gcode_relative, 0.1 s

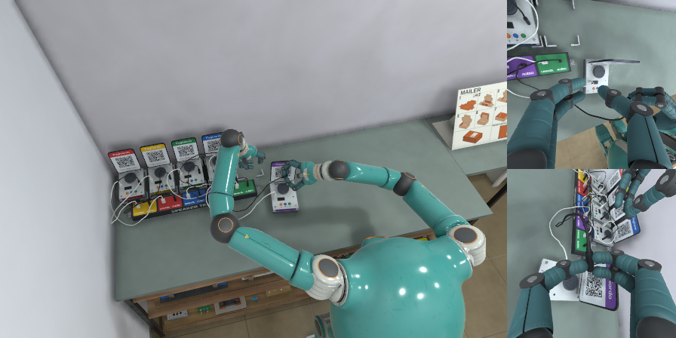R 522 222 232, 45 70 -55, 77 1 64, 5, tips 0 -13 129, 12 9 130, -12 9 131. L 578 327 276, 19 -39 -90, -15 -92 36, 18, tips 0 18 146, 12 -17 147, -12 -17 147. Base. Camera -256 503 1388, 58 -12 -80, -21 -98 -1

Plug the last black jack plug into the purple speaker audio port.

T1 G91 G1 X3.4 Y-2.2 Z2.2 A0.0 B0.0 C0.0 S0.0
T2 G91 G1 X-5.5 Y-6.9 Z4.7 A-3.2 B1.5 C2.0 S18.2
